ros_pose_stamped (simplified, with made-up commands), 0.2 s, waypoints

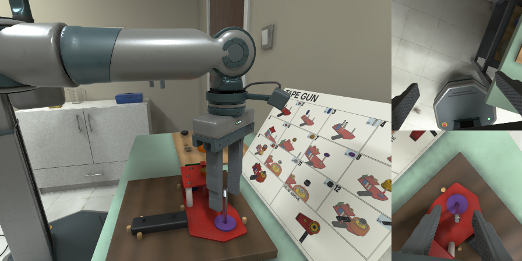R 302 -856 93, 0 0 -100, -98 -21 0, 53. L 589 -12 240, 0 0 -100, 0 -100 0, 128. Base. Camera 57 -1098 334, 57 77 -30, 80 -60 -3
right_pose: {position: {x: 0.3016, y: -0.8564, z: 0.0931}, orientation: {x: -0.779, y: 0.627, z: 0.000, w: 0.000}}
right_gripper: {position: 0.0526}
left_pose: {position: {x: 0.5894, y: -0.0120, z: 0.2403}, orientation: {x: -1.000, y: 0.000, z: 0.001, w: 0.001}}
left_gripper: {position: 0.1280}
base: {forward: 0.0000, left: 0.0000, turn_left: 0.000}

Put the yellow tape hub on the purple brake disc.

right_pose: {position: {x: 0.3066, y: -0.8279, z: 0.1218}, orientation: {x: -0.782, y: 0.624, z: 0.000, w: 0.000}}
left_pose: {position: {x: 0.5896, y: -0.0122, z: 0.2400}, orientation: {x: -1.000, y: 0.000, z: 0.001, w: 0.001}}
base: {forward: 0.0001, left: 0.0000, turn_left: 0.000}
